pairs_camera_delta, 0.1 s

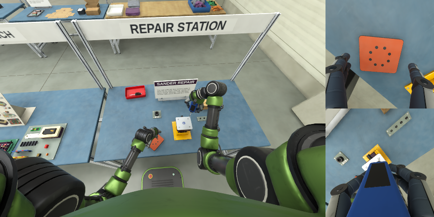R 200 -1 767, 2 54 84, 88 39 -27, 35, tips 0 -27 144, 12 25 146, -12 25 146. L -68 234 894, 0 53 85, 65 -65 41, 126, tips 0 75 146, 12 -74 147, -12 -74 147. Base. Head -4 58. Camera 944, 0 -53 -85

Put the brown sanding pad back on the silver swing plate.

R: position x=+27 y=-26 z=+10 rotation rx=+0.2 ry=+6.6 rz=+10.8 grip=-15 thumb thumb_x=+0 thumb_y=+41 thumb_z=-22 index index_x=+0 index_y=-32 index_z=-14 middle middle_x=+0 middle_y=-33 middle_z=-14 | L: position x=+0 y=+1 z=-1 thumb thumb_x=+0 thumb_y=+0 thumb_z=+0 index index_x=+0 index_y=+0 index_z=+0 middle middle_x=+0 middle_y=+0 middle_z=+0 | base forward=+0 left=+0 turn_left=+0.0
